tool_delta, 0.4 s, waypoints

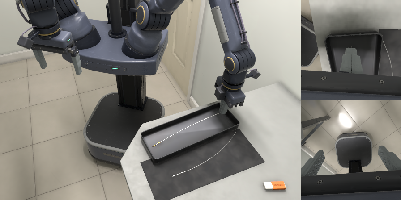R -280 490 605, 0 100 0, -97 0 26, 110. L 259 678 591, 0 100 1, 29 1 -96, 0. Camera 731, 0 73 69, 100 0 0

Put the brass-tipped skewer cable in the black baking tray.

R500500500 L501500536499500500514
